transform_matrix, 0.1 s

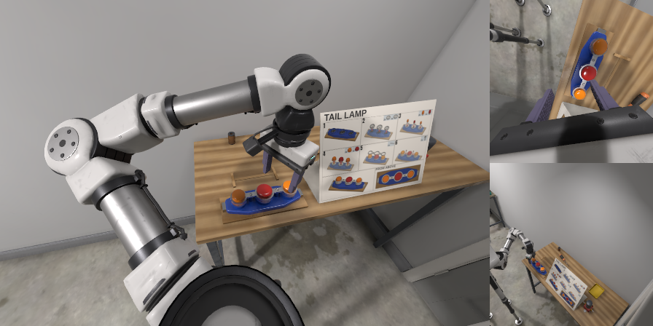R 509 -140 205, 1 1 -100, 83 55 2, 69. Base. Camera 250 -13 535, 69 -11 -71, -16 -99 0
matrix: -0.555 0.832 0.010 0.509 0.832 0.555 0.012 -0.140 0.004 0.016 -1.000 0.205; gripper: 0.069
base: 0.000 0.000 0.000

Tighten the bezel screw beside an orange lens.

done
